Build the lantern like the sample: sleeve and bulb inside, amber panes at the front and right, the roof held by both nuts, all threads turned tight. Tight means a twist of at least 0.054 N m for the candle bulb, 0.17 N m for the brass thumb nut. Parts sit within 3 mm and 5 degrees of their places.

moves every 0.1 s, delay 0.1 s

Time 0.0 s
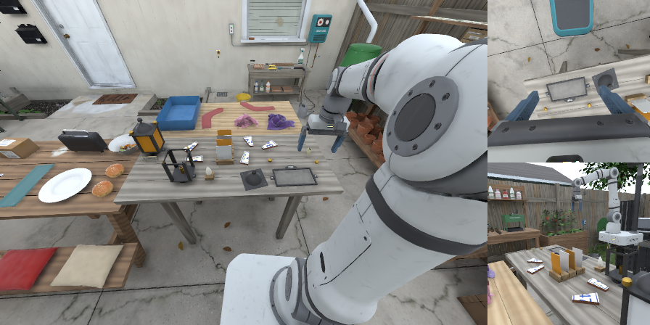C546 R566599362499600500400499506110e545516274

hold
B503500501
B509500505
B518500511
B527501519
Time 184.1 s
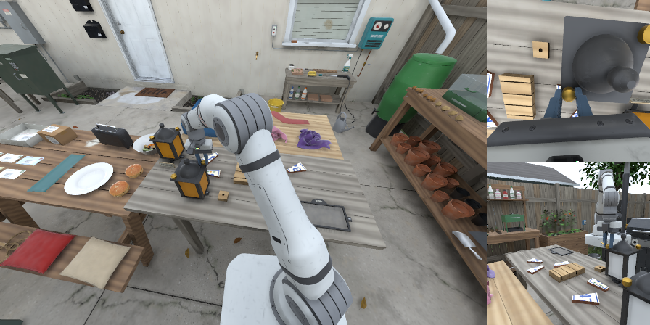C546 R450644387500600500400500506023e501544319

R500499500500549500500
R500499500500540500500
R500499500500530500500
R500499500501526500500
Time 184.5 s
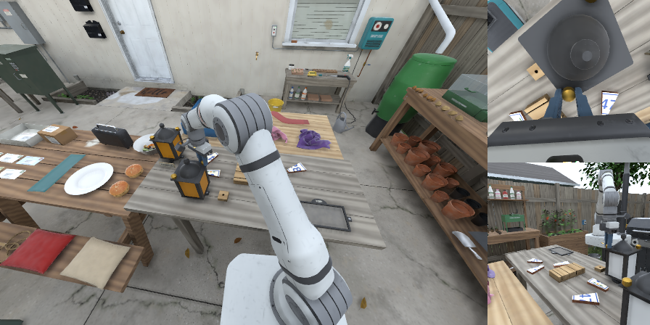C546 R450644387500600500420500560023e501544319

R500500500500498500500
hold
hold
hold
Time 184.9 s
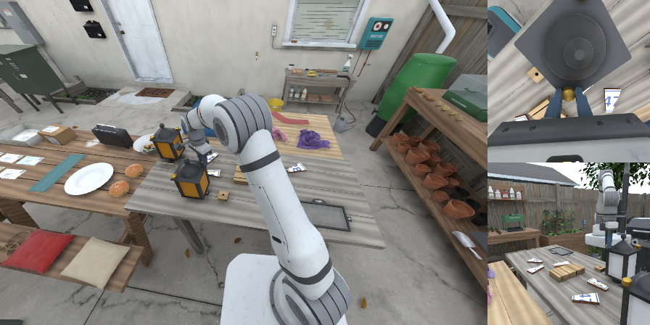C546 R450644387500600500425500566023e501545319

hold
R500500500500509500500
R500500500500519500500
R500500500500525500500
R500500500500524500510
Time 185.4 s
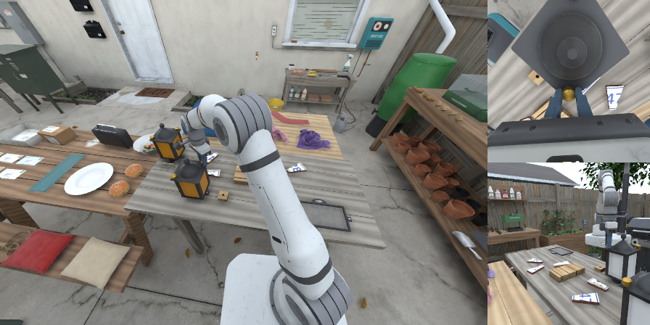C546 R450644387500600500434500575023e501545319

R500500500500516500500
R500500500500507500500
hold
hold
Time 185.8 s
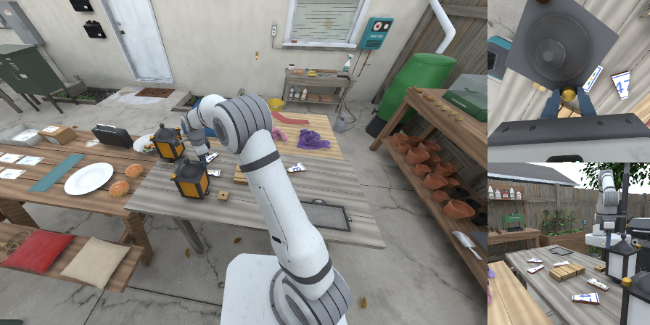C546 R450644387500600500452500588033e501545319

hold
R500494499
R500486499500500500527
R500473500
R500463500
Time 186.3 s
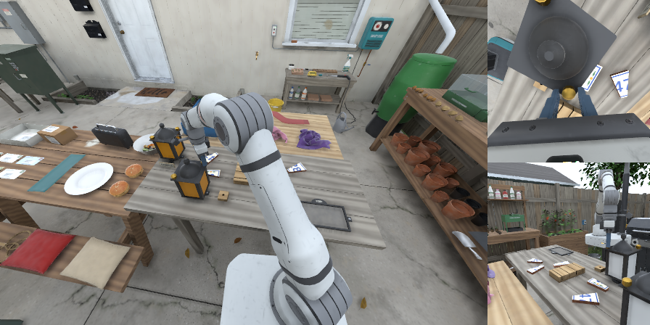C546 R451643386500600500453500588033e501544318

R502454498
R504450494
R511453485
R518461475
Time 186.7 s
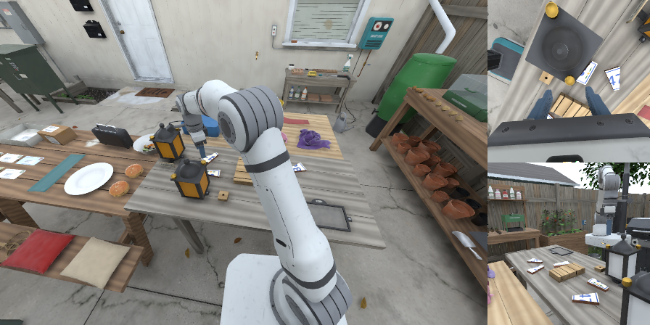C546 R451624386500600500452500588060e505538314

R522472469
R522481469
R517489477
R511493486
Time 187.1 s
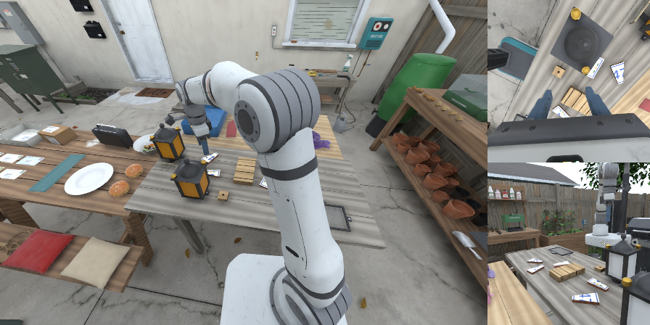C546 R459611374499600500452500588060e513528302

R505497494
R501499498
hold
hold
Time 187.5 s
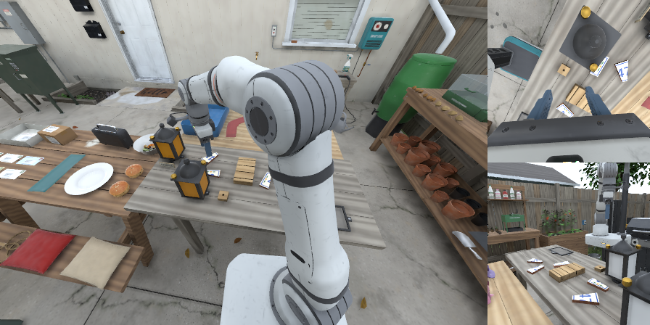C546 R463609371500600500452500588060e516526298

hold
hold
hold
hold
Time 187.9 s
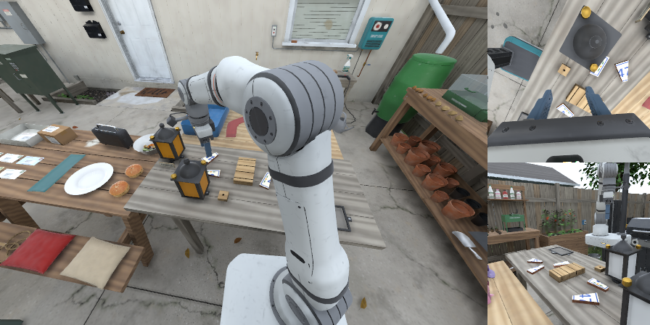C546 R462609371500600500452500588060e516526298

hold
hold
hold
hold
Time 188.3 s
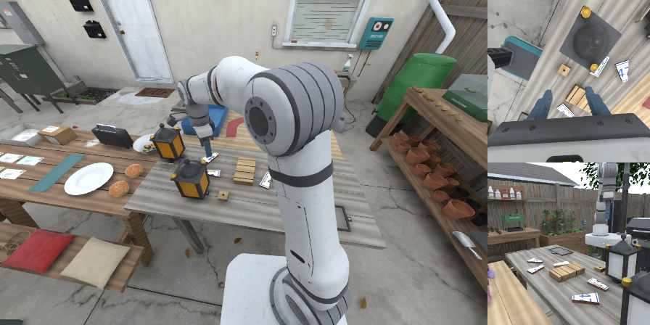C546 R462609371500600500452500588060e516526298

done
